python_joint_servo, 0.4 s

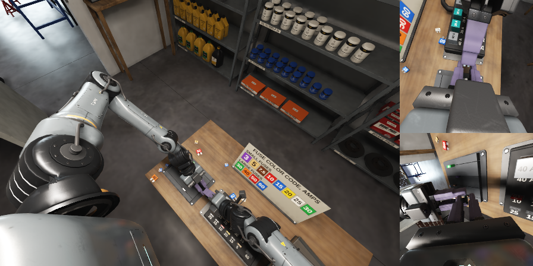R joints 68 15 -120 99 -15 -6 -32, 288 132 127, -14 69 -71, 14 -70 -71, 17. L joints 37 68 -94 116 -15 -2 33, 283 158 113, 14 -69 -71, -98 -19 0, 18. Torso joints 738. Base. Camera 196 55 893, 26 40 -88, 84 -55 0
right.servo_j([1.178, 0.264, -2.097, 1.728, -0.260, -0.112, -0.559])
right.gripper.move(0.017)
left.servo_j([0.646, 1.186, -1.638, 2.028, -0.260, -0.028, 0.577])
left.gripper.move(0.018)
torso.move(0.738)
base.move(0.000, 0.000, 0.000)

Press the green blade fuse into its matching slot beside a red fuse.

right.servo_j([1.175, 0.263, -2.098, 1.724, -0.259, -0.111, -0.561])
right.gripper.move(0.000)
left.gripper.move(0.009)
